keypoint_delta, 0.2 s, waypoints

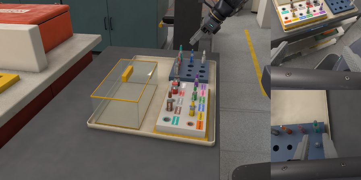R 229 363 1015, -59 79 17, 27 0 96, 26. L 423 206 481, -50 66 56, 70 -7 71, 110. Camera 1287, -2 51 86, 100 4 0

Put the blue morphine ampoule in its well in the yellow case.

R500515501500500498500500498 L500500500
